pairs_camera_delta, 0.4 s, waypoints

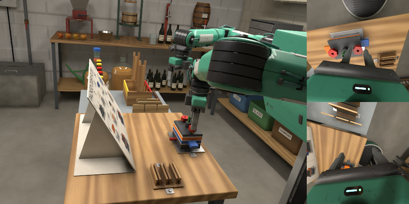R 115 -93 1166, -10 92 39, 78 -16 60, 90. L 150 82 914, -10 92 37, -11 36 -93, 38. Camera 529, 10 -91 -39

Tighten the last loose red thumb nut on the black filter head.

R: position x=+0 y=+0 z=+0 | L: position x=+0 y=-1 z=+0 rotation rx=+5.2 ry=-45.4 rz=-18.4
